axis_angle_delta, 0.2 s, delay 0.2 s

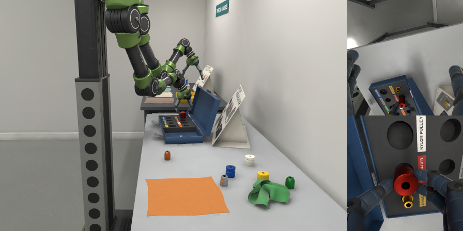R 356 290 902, -5 -2 -100, -99 -13 5, 26, tips 0 -23 145, 12 21 147, -12 20 146. L 425 602 1087, 0 0 -100, 97 -26 0, 126, tips 0 75 145, 12 -74 147, -12 -74 147. Base. Camera 311 -1591 1351, -1 97 -24, 100 1 1

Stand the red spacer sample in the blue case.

right position: 0.0 0.1 -0.8; rotation: 0.99 0.12 0.00 0.5; gripper: 1.1; thumb: 0.0 1.3 -0.4; index: 0.0 -1.3 -0.5; middle: 0.0 -0.9 -0.3
left position: 0.0 0.0 0.0
base: 0.0 0.0 0.0
